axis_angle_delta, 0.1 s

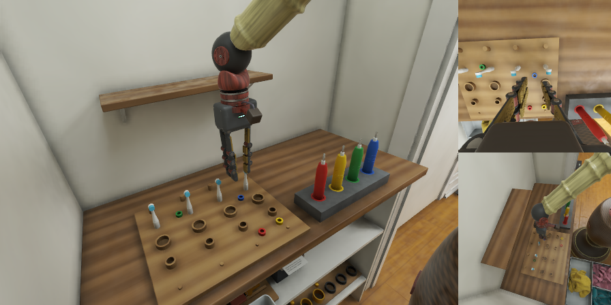R 596 186 118, 0 0 -100, -19 -98 0, 33. Base. Camera 220 510 432, 70 -54 -47, -64 -76 -7

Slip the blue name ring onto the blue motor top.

position: -0.1 0.0 -0.2
base: 0.0 0.0 0.0
